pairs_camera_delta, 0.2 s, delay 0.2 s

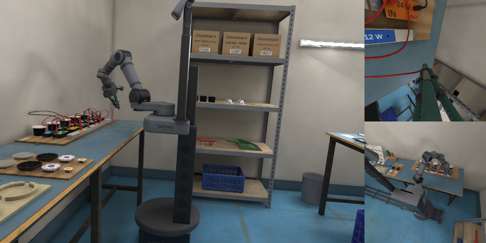R -499 -120 1957, 15 69 71, -67 -45 59, 10. Base. Camera 1124, 6 -99 -16

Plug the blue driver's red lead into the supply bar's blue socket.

position x=-19 y=-26 z=-26 rotation rx=-14.3 ry=+19.1 rz=+10.6 grip=-10 | base forward=+0 left=+0 turn_left=+0.0
